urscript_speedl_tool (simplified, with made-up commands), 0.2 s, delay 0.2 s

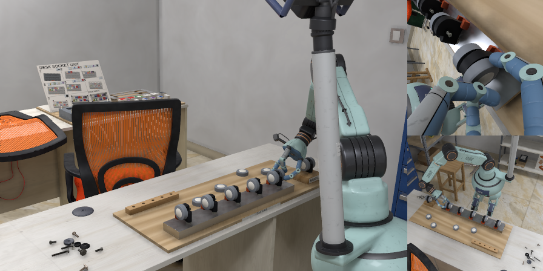R 296 659 1643, -59 62 -53, 46 79 41, 42, tips 0 23 114, 30 12 149, -29 12 149. Base. Camera 748, 0 30 95, 100 -2 0

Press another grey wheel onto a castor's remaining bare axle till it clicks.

speedl(in_tool([0.000, 0.000, 0.000, 0.00, 0.00, 0.00]), a=5)
rq_move(132)
set_thumb([0.000, 0.000, 0.000])
set_index([0.009, 0.012, -0.004])
set_middle([-0.015, 0.012, -0.005])
set_base([0.000, 0.000, 0.00])
